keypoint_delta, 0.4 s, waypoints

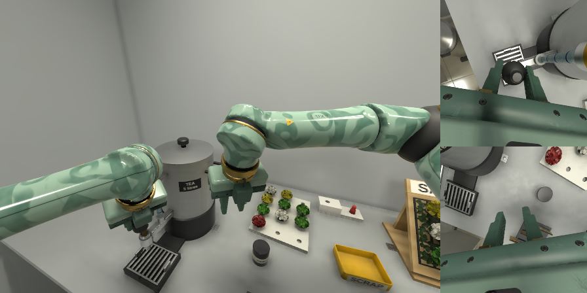R 29 289 318, -5 97 25, 97 0 23, 30. L -198 331 316, -27 90 35, 80 0 60, 35. Base. Head -20 23. Camera 1269, 0 39 92, 100 0 0

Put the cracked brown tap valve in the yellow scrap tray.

R340514459500499501501500498 L388469410546502492547502543 B500500500 E501500
